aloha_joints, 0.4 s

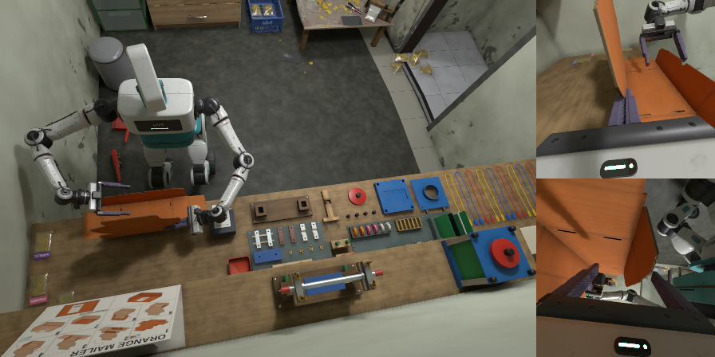R joints 81 68 -85 97 -39 67 103, 439 -175 818, -6 83 -55, -100 -7 0, 123. L joints 64 31 -59 69 -54 62 -68, 585 11 824, 6 -94 -34, -100 -7 2, 3. Torso joints 167. Base. Camera 969 289 2326, -37 13 -92, 10 99 10
[1.125, 0.543, -1.023, 1.201, -0.940, 1.080, -1.192, 0.02, 1.421, 1.184, -1.480, 1.701, -0.680, 1.178, 1.793, 0.96, 0.167, 0.000, 0.000, 0.000]

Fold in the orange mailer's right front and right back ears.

[1.121, 0.544, -1.026, 1.204, -0.946, 1.073, -1.196, 0.00, 1.420, 1.232, -1.482, 1.702, -0.699, 1.178, 1.805, 1.00, 0.167, 0.000, 0.000, 0.000]
